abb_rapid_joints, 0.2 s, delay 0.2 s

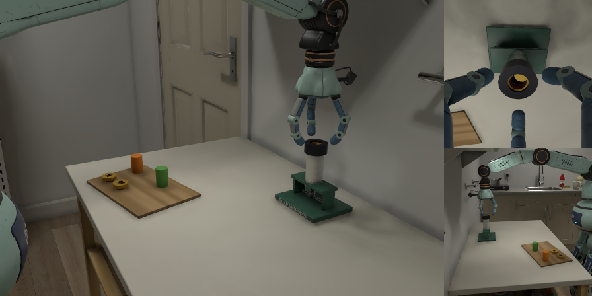R joints 1 66 40 0 70 120, 696 -12 167, 0 0 -100, -51 -86 0, 64, tips 0 -40 146, 35 19 146, -34 20 146. Torso joints 319. Base. Camera 63 -688 454, 48 81 -33, 86 -51 -1
MoveAbsJ [1.0,65.6,40.1,0.1,70.0,119.8], vmax, fine, tool0;
g_MoveTo 63.9;
Set_thumb [0.0,-40.2,146.4];
Set_index [35.0,19.5,146.4];
Set_middle [-33.9,20.4,146.4];
Set_torso [318.6];
Set_base [0.0,0.0,0.0];

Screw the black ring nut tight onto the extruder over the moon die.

MoveAbsJ [1.0,49.8,69.7,0.1,56.3,119.8], vmax, fine, tool0;
g_MoveTo 63.8;
Set_thumb [0.0,-40.7,146.5];
Set_index [35.3,19.4,146.3];
Set_middle [-34.6,19.9,146.4];
